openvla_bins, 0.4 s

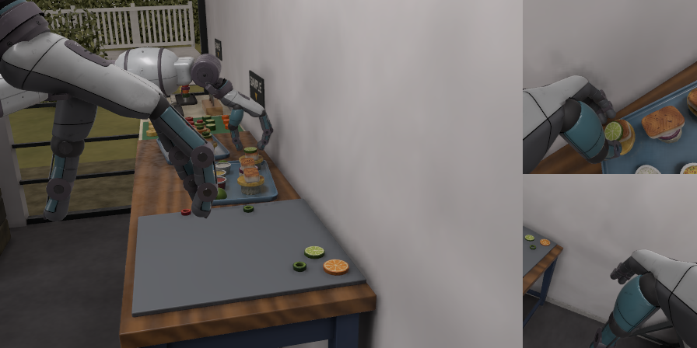R -133 25 502, 5 94 33, 99 -8 7, 119, tips 21 -14 152, 30 130 154, 6 130 155. L -33 -91 1507, 3 94 33, -98 9 -16, 44, tips 21 -25 153, 34 -89 154, 9 -89 155. Camera 496, -3 -94 -33

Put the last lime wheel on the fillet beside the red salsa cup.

128 128 128 128 128 128 255 128 128 128 128 128 128 128 128 128 125 115 120 128 128 128 111 128 129 128 128 126 128 128 127 128
